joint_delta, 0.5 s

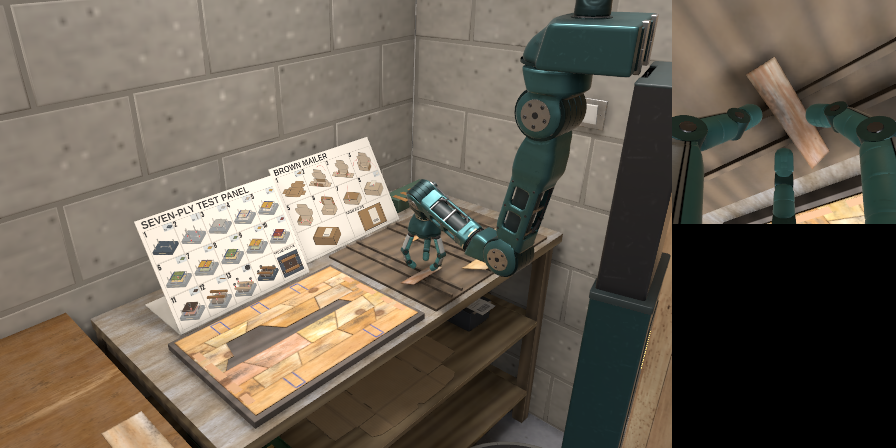R joints 14 3 109 -33 -89 -127, 402 -144 54, 0 0 -100, -29 96 0, 45, tips 0 -31 153, 26 15 153, -27 15 153. Torso joints 723. Base. Camera -203 1150 867, 51 -74 -44, -83 -56 -3

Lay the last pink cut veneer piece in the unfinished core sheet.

R500492466499535523501t500500500i500500500m500500500 B500500500
